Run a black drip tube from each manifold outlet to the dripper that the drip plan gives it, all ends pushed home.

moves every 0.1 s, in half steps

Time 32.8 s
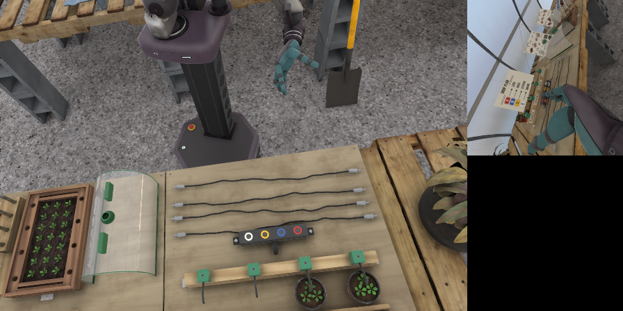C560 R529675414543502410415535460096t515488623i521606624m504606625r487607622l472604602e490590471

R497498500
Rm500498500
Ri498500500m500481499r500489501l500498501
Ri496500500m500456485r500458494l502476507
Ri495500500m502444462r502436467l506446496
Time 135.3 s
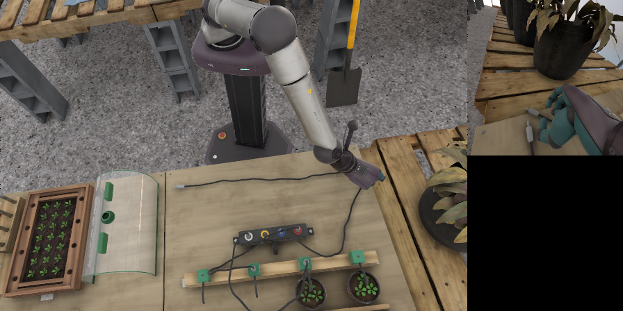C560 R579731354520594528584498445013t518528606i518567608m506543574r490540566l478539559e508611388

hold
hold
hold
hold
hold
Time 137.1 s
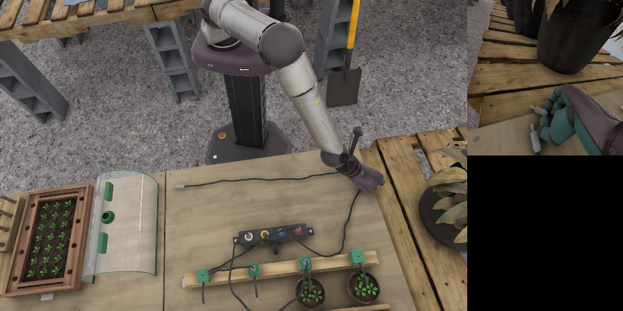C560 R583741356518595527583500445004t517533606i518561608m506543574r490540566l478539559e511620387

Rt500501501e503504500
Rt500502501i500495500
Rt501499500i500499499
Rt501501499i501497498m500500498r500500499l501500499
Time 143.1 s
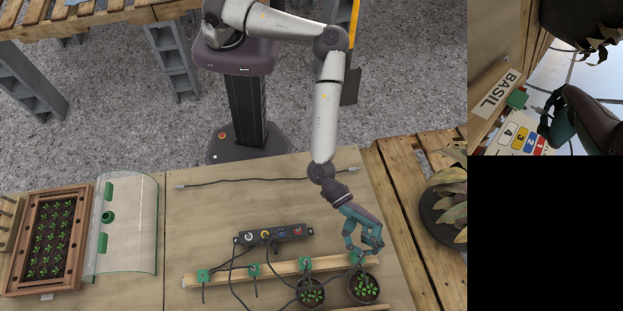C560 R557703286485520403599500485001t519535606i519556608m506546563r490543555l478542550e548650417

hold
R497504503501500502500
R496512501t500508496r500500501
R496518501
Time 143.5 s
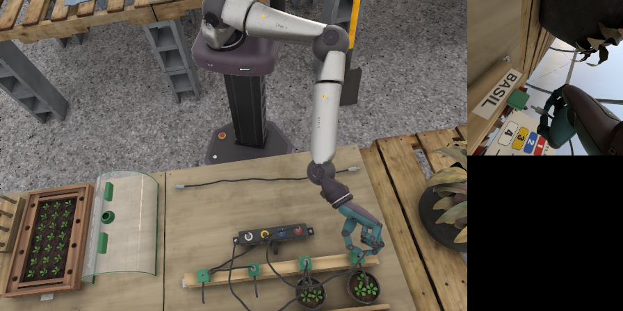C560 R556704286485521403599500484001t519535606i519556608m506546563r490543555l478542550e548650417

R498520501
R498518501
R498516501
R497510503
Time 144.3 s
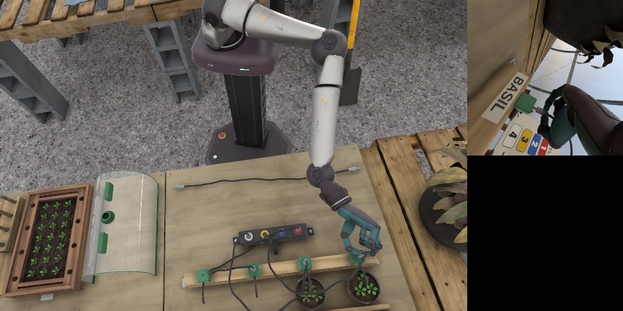C560 R557707285485521403599500485001t518535606i520556608m506546563r490543556l478542550e547652417

Rt502515492i502485490
Rt502516491i501484489
Rt503517491i503483489
R497500503
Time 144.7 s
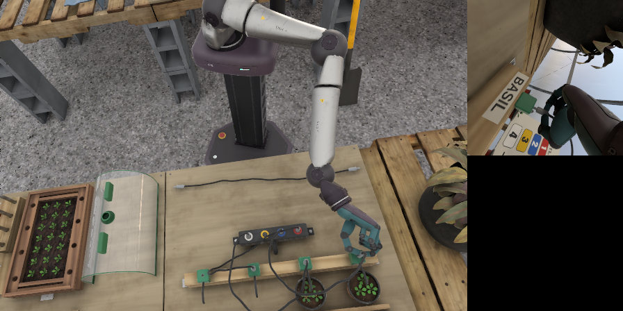C560 R556707285485521403599500485000t517536605i519556608m506546563r490543556l478542550e547652417

hold
hold
hold
hold
R494508502
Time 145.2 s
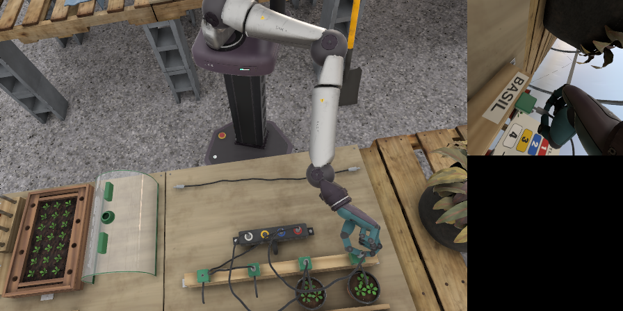C560 R556707285485521403599500485000t517536605i519556608m506546563r490543556l478542550e547652417

R490516503
R488526502
R490530500
R490532500i504482488
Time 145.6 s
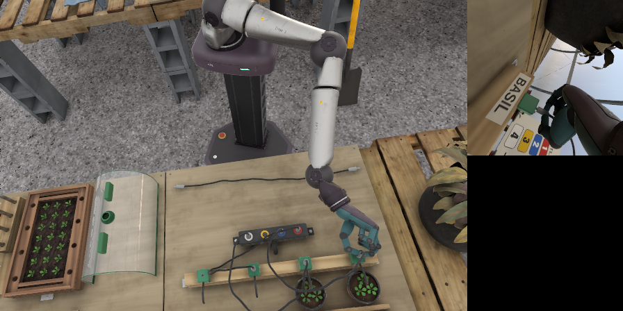C560 R556709286485521403599500485000t517536605i519556608m506546563r490543556l478542550e547654416

R490534503501500502500
R491532505
R492526509t504517490
R492524506
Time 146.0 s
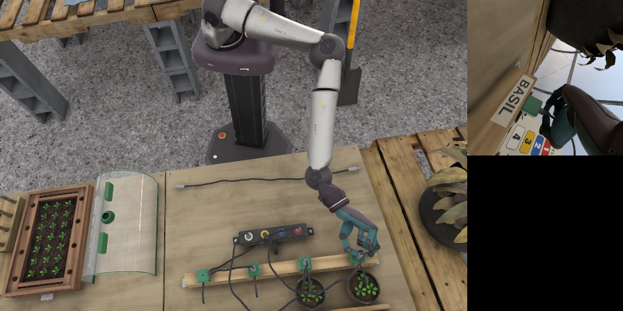C560 R556711286486521403599499485000t514536605i518556608m506546563r490543556l478542550e546655416

R491522505
R491520502
hold
hold
hold
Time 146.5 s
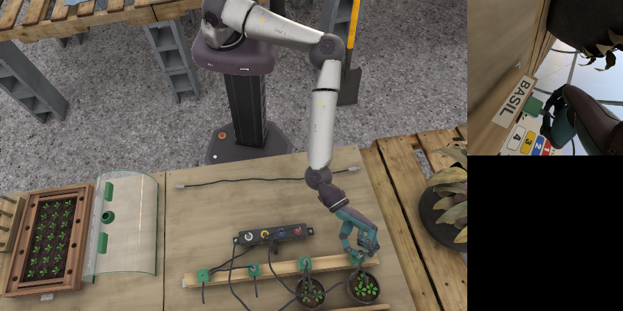C560 R556711286486521403599499485000t514536605i518556608m506546563r490543556l478542550e546655416

hold
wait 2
R493510501
R496502501
R498498501
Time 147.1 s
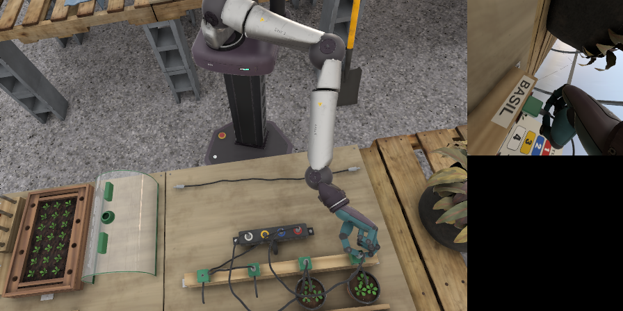C560 R556711286486521403599500485000t514536605i519556608m506546563r490543556l478542550e546655416

R498494501t504513493i503486491
Rt501505498i501495498
Rt499499500i500501500
Rt499497501i500503500
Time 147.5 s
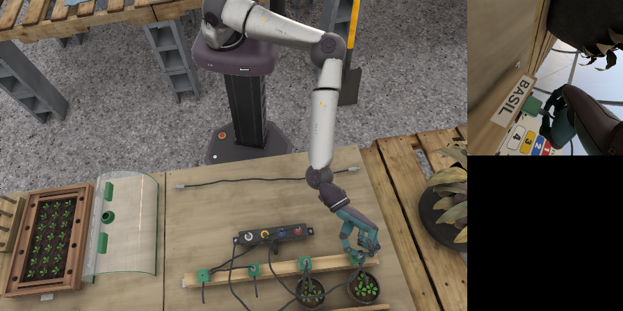C560 R556711286485521403599500485002t514535606i518558609m506546563r490543556l478542550e547654416

Rt499495501i499505499
Rt501493500i499507499m500499505r500498503l501498502
Rt503495500m500499506r500499503l500498505
Rt503499500i500503500m500500506r500498506l500499504
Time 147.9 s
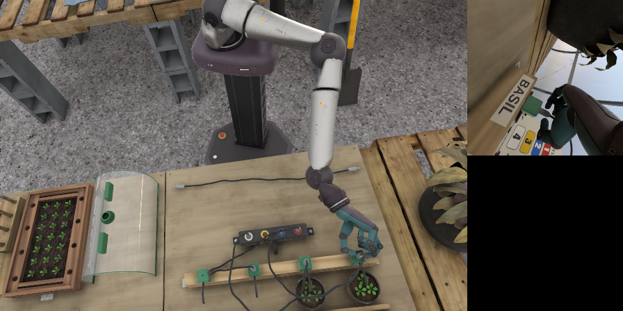C560 R556711285485521403599501485012t516528606i518565608m506545568r490542559l478540554e547654416

Rm500500506r500499503l500499506
Rt501502500i500499500m500499505
Rt501501500m500499504r500500502l501500504
Rl501500502
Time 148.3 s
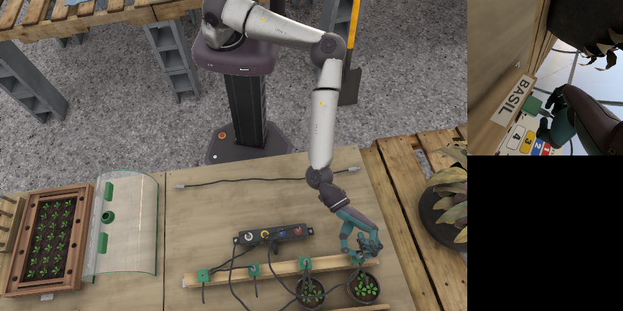C560 R556711286485521403599501485009t517530606i518564608m506544573r490541562l479539559e547654416

Rm500500501r500500502
Rr500500502
Rr500500502
R499496506t500497500i500502500
R502492524502502499500r500499501
R505482545504504499500r500499501
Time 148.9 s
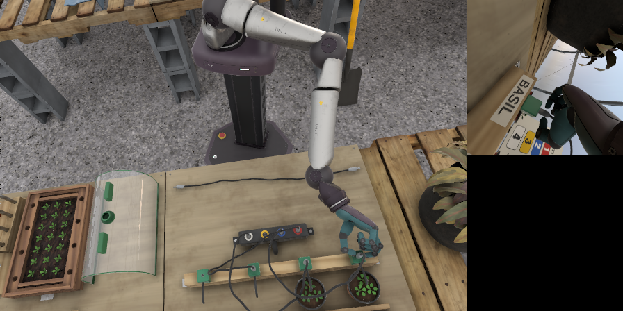C560 R556711286485521403599500485012t517528606i518565608m506544574r490541565l479539559e547654417

R507470572510508497500e537454565
R509456593515512496500e544428583
R505446611522520492500
R501444625528526490500
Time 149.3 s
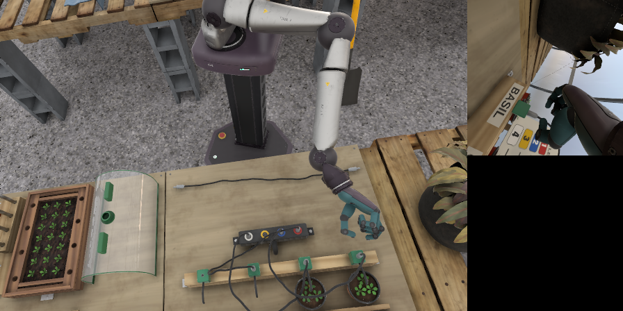C560 R558705298480528406598500479013t518527606i518566608m506544574r490540566l479539559e553644428

R490448634531530490500
R480454637534530491500
R463462635533532494500
R445466629533532494500
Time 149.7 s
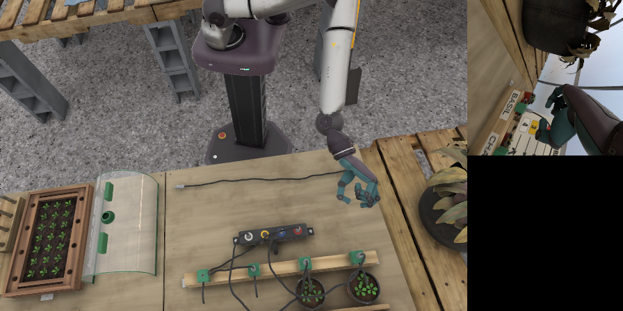C560 R555698319469544416593499464013t518527606i518566608m506544574r490540566l479539559e555623443

R424472619532532495500
R405478605531532493500
R390486589528534493500
R378490575526534494500
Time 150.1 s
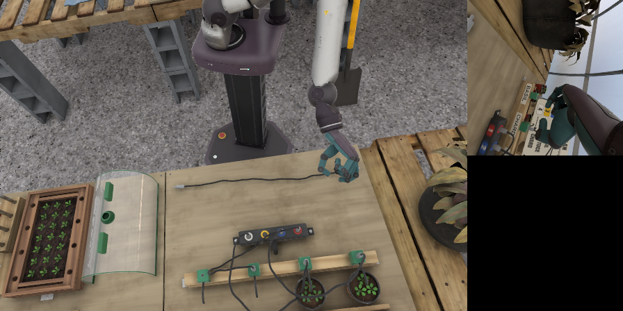C560 R542695337457558430586502449013t518527606i518566608m506544574r490540566l479539559e550605452

R371496563525534495500
R365498553523534497500
R362502542522534495500
R358504535519532495500
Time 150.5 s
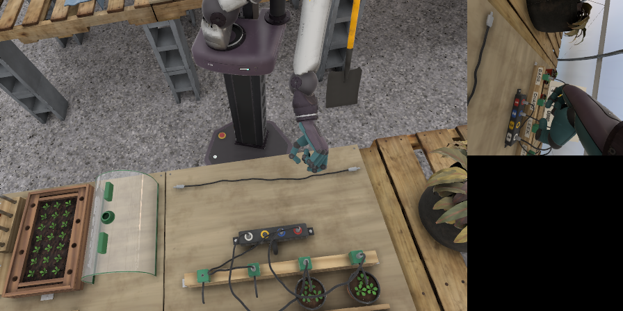C560 R524695345449566445577507437013t518527606i518566608m506544574r490540566l479539559e543593450

R358506528516532495500
R357508523513532494500
R356510519512532496500
R355512515509534495500
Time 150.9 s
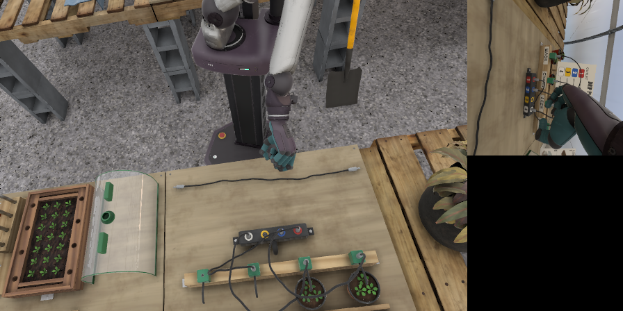C560 R499697351442572462564511424013t518527606i518566608m506544574r490540566l479539559e535586440

R354514510506534495500
R353516509505534493500
R354518507503532495500e449500412
R354520507502532493500e444506409
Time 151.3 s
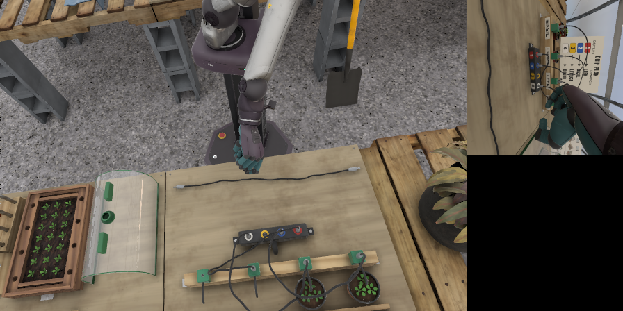C560 R477699353439575475550512414013t518527606i518566608m506544574r490540566l479539559e527584427

R354524505499532493500e442514406
R354526505498532491500e433518402
R356532503497532490500e428526399
R359538504497530490500
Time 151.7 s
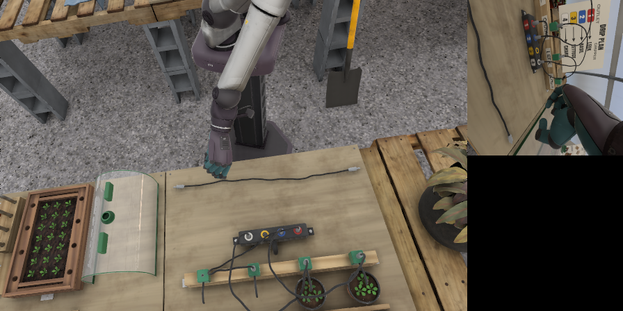C560 R454704353439578485535510407013t518527606i518566608m506544574r490540566l479539559e517587412

R362550504494530489500
R369560506493530488500
R379576506491530486500
R393588507491530486500
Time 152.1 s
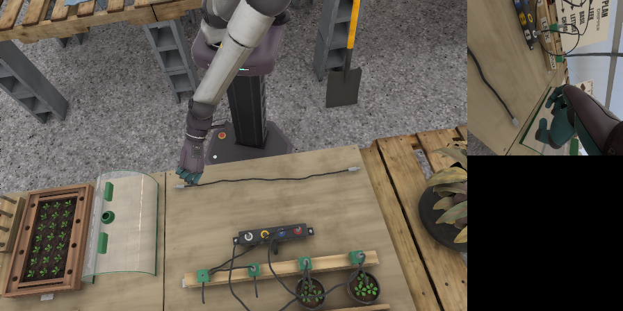C560 R434713354442581493520505402013t518527606i518566608m506544574r490540566l479539559e504595396

R418596507493526488500
R444594507494520489500
R468582508495514494500
R482566507496510495500
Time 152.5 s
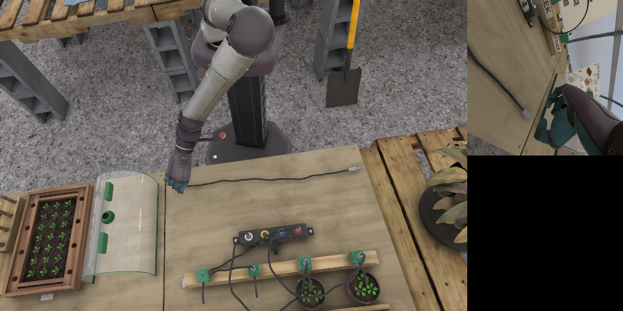C560 R424726355446584497508502400013t518527606i518566608m506544574r490540566l479539559e495609384

R491542505
hold
hold
hold
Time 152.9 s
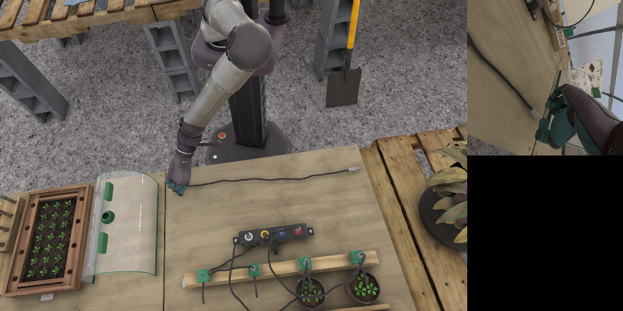C560 R422733355447585497505500400013t518527606i518566608m506544574r490540566l479539559e494614382

hold
R498500501
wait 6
R503516503499500498500
R507534505t500505500i500495500
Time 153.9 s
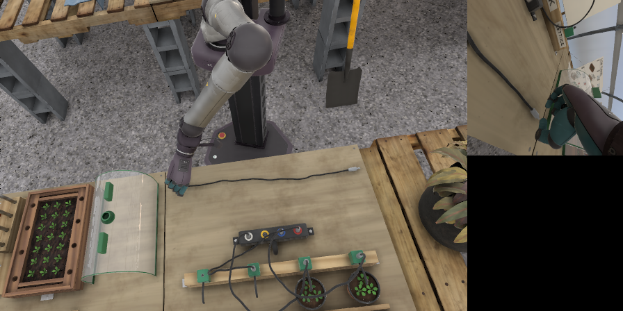C560 R422733355447585497505500400013t518527606i518566608m506544574r490540566l479539559e494615381

R507544505
R504544505i500495500
R501530502t500502500i501495500e504536492
R500518503t500501500i501495500e503524495
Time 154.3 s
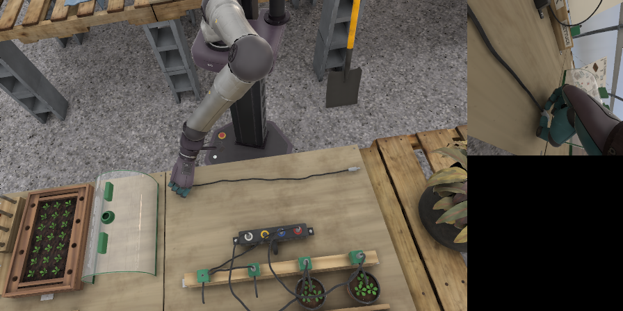C560 R423739355447585497505500400006t518532606i518561608m506544574r490540566l479539559e494621379

Rt500502500i501495500e503512497
Rt500503500i500495500
Rt500504500
Rt500501499i500499499
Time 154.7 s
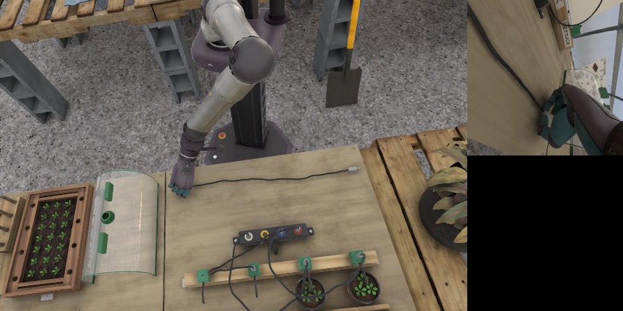C560 R423740355447585497505499400002t517534606i518557608m506544574r490540566l479539559e495622379

Rt501503498i501497498m500500498r500501498l500501498
Rt501504497i501495497m500500497r500500497l501500497
Rm500500497
Rt501505498i501494498m500500497r500500497l501500497
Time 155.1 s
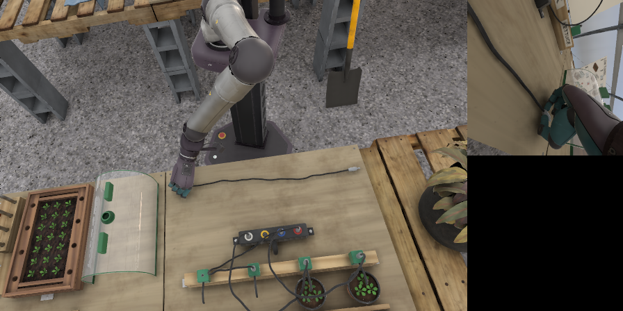C560 R423740355447585497505499400002t517534605i519558607m507544571r490540563l479539557e495622379

R499500506t501506497i501492497m500500497r500500497
R499482506499500498500t502512494i503487494m500500497l500500498
R501460504496502495500t502516491i503484491m500500497r500500497l500500498
R503434500490508488500t502515492i503485491m500500497l500500498
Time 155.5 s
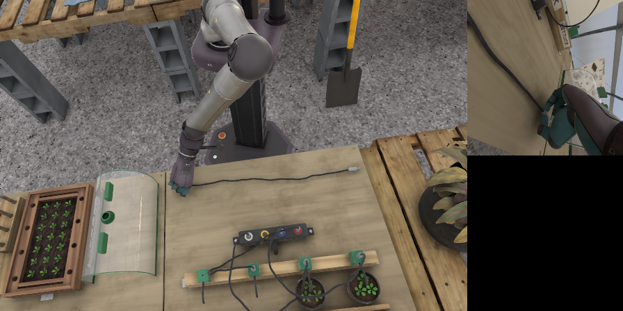C560 R423738355448585496505499400001t517534606i518557607m507544568r490540560l479539554e494620380

R507420497485512479500t501512494i502488494m500500497r500501497l500501498
R518418491479518471500t501508496i501492496m500500497l500501498
R524424485475520466500m500500497r500501498
R533432481472522466500m500501498l500501499
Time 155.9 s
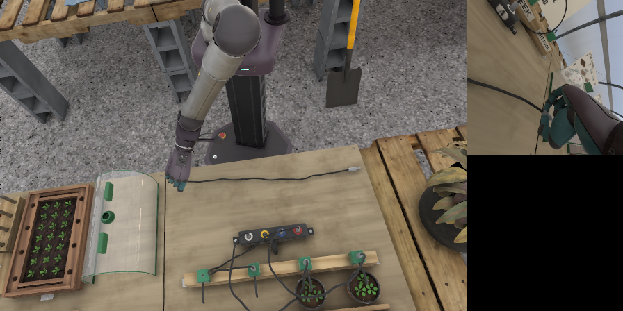C560 R426727354459591492496489401000t517535606i519556608m507544564r490541557l479540552e488605384

R540440476472522466500i501492495r499501499l500501499e475432536
R545446473474522465500e484442534
R549450471473522463500
R551454471473524463500r500502499l500501500
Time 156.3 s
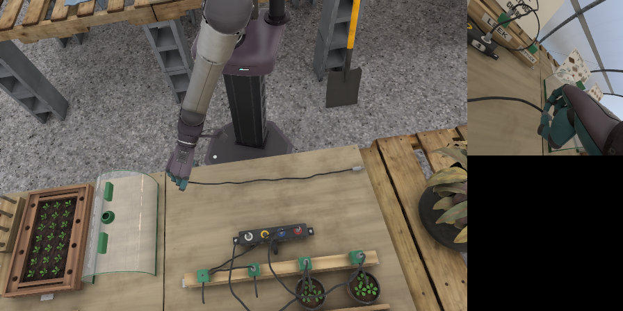C560 R434717348477595480479475405001t517535606i519556608m507545563r490542556l478541551e485595390

R553458470473524463500
R554462469471522464500
R556464467471522464500
R557470469471522464500
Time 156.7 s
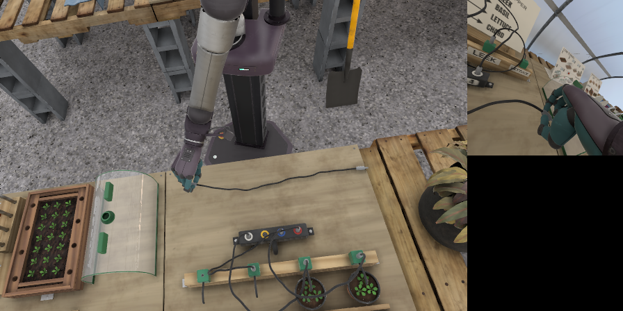C560 R444711343492594468462467414001t517535606i519556608m507545563r490543556l478542551e483590393

R559472468473522463500
R560478469473522463500
R560480467473522463500
R562484465472522466500
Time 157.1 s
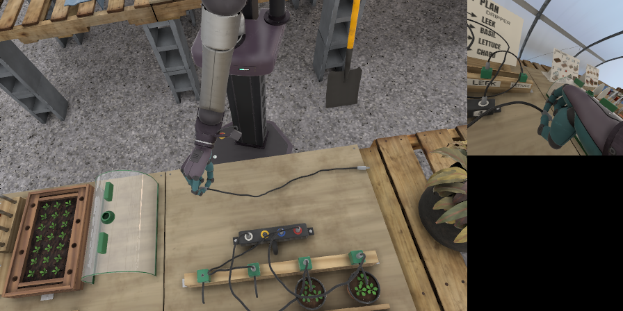C560 R454708337505589454445464424001t517535606i519556608m507545563r490543556l478542551e484588394

R562488465472524466500
R565492466472524466500
R565496466473524463500e523524487
R565500466473522463500
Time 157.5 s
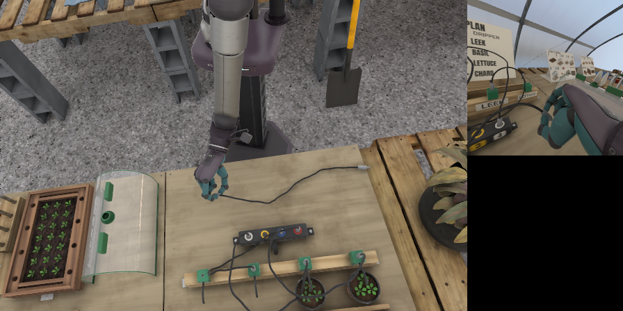C560 R464706330514579440430466438001t517535606i519556608m507545563r490543556l478542551e486591393

R565502463471522464500
R564506464471522464500
R564510464471522464500
R565514466473522463500
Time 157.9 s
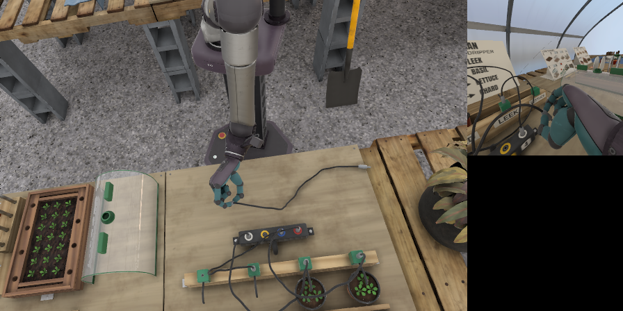C560 R475707323520565427417472452001t517535606i519556608m507545563r490543556l478542551e490596390

R564518464473522463500
R564520464474524465500
R562524462472524466500
R561530464472524466500
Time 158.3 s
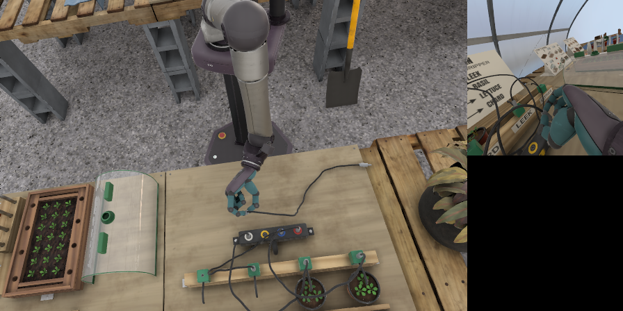C560 R485710317521550416407482466001t517535606i519556608m507545563r490543556l478542551e493604386

R559536465472522466500
R554542464475520466500
R549546465478518469500
R537546470481514477500
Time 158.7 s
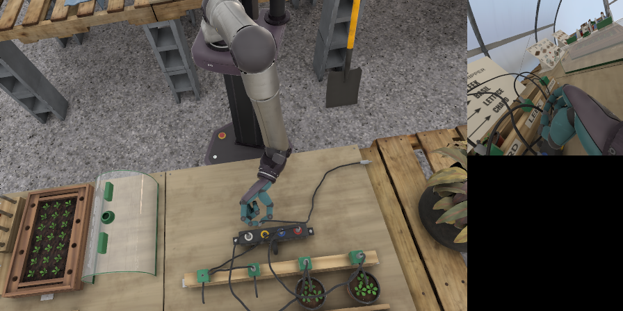C560 R492715311519536409403494477001t517535606i519556608m507545563r490543556l478542551e496616381

R527544476486510483500
R514532486t502507497i501492494
hold
R502506499
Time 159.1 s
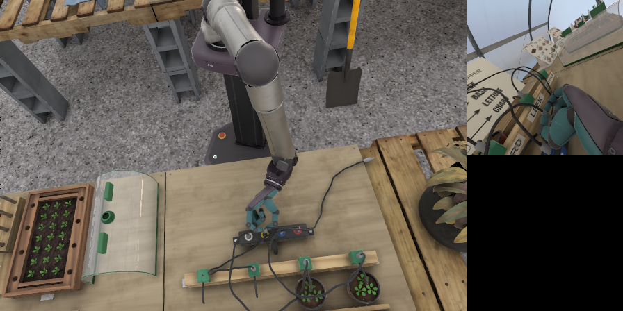C560 R496721307517529406402500482001t518534606i519556607m507545563r490543556l478542551e497625379

hold
hold
hold
hold
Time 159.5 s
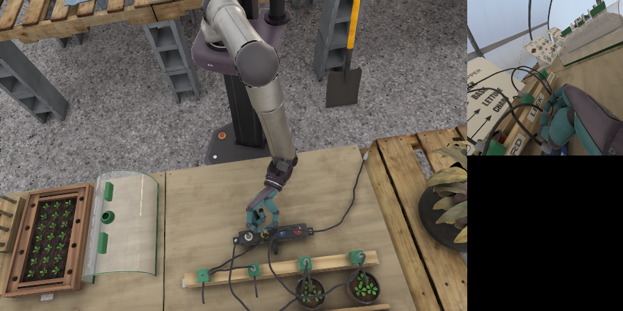C560 R496721307517529406402500482001t518534606i519556607m507545563r490543556l478542551e497625379

hold
hold
hold
hold
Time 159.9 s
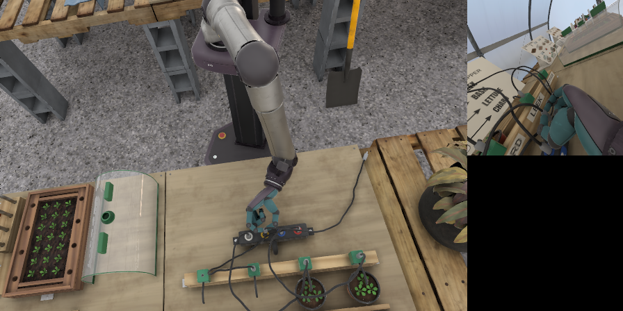C560 R496721307517529406402500482001t518534606i519556607m507545563r490543556l478542551e497625379

hold
R497504503497502503500
R497508503495502507500e516522500
R497512503493502508500e521530501
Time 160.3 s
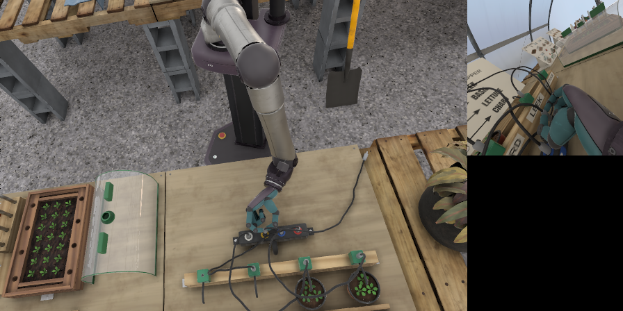C560 R496722307516528405402498482001t518534606i519556607m507545563r490543556l478542551e498626379

R497512503493502508500
R496514501
R498516501
R498516501498500501500
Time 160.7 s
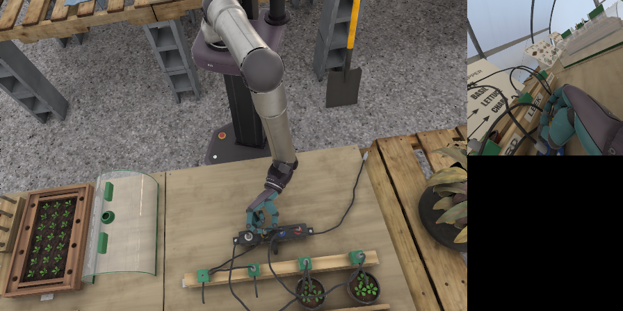C560 R495724307515526405402495483001t518534606i519556607m507545563r490543556l478542551e500630379

R498514501
R500510503
R498506504
Rt500509497i502491495
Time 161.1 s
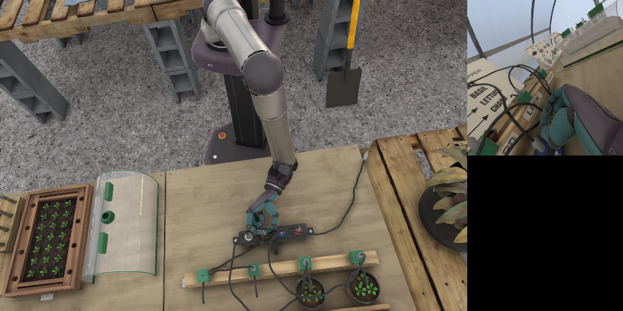C560 R495725307515526405402494483001t519534606i519556607m507545563r490543556l478542551e501632379

Rt500511495i502489493
Rt501512494i503488492
Rt500514493i501486491
Rt501516491i500486490
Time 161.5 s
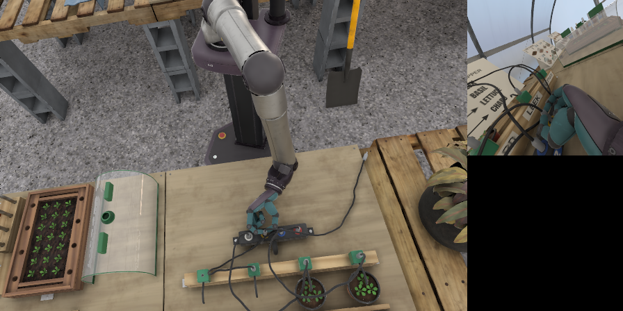C560 R495726307515526405402494483001t518534607i519556608m507545563r490543556l478542551e501632379

Rt501518490i503483488
Rt502518490
hold
hold
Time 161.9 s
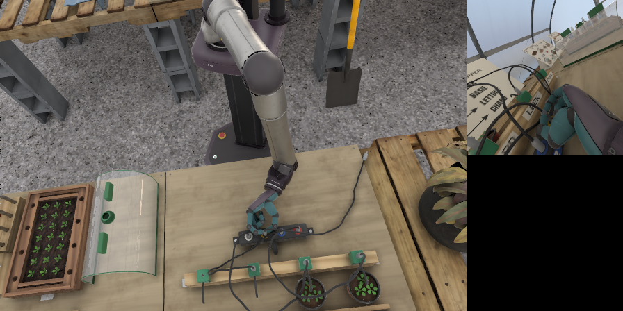C560 R495726307515526405402494483001t519535607i519556608m507545563r490543556l478542551e500632379

hold
hold
R501508504
R502516509
R503526507
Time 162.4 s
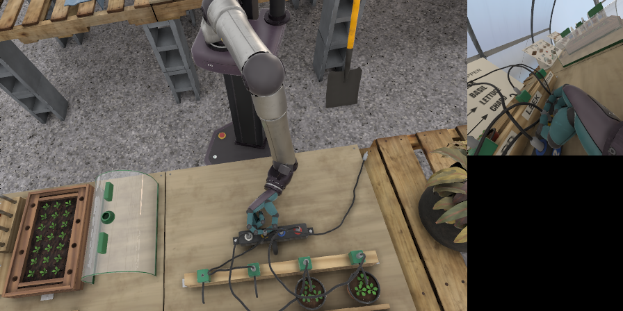C560 R495727307515526404402494483001t519535607i519556608m507545563r490543556l478542551e501633379

R503528507
R502530509
R502532509
R502530509
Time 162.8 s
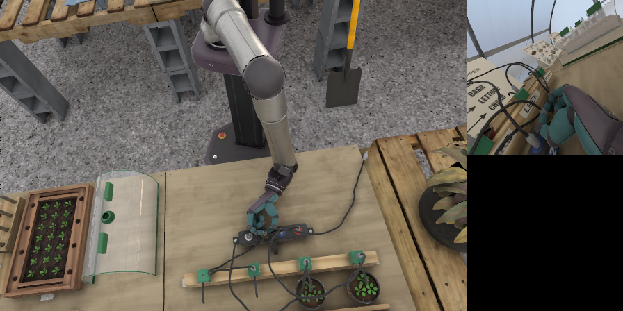C560 R495729307514525404402493483000t521536607i519557608m506545563r490543556l478542551e501636379

Rt499518488
hold
R502524506
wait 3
R502524506
hold
hold
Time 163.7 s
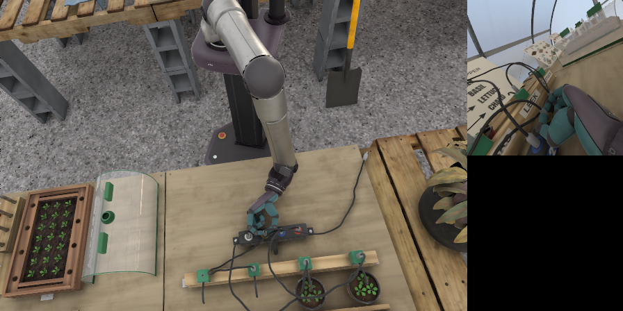C560 R495729307514526404402493484000t521536606i519557608m506545563r490543556l478542551e501637379

hold
R501514504
R498506501
R498500501
R499496498t499514492i502486491
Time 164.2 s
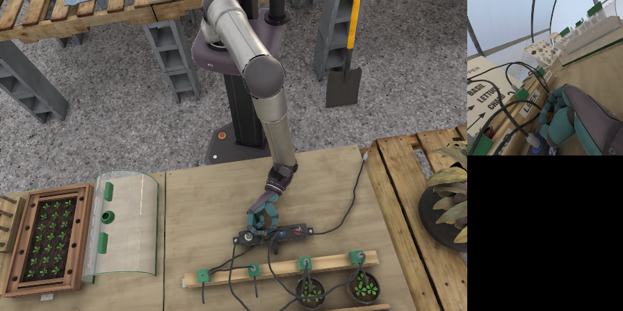C560 R495729307514527405402493483000t521536606i519557608m506545563r490543556l478542551e501636379

R499494498t500505497i501495497
Rt500499500i500501500
R498496501t501496501i500503500
Rt501494501i500505500
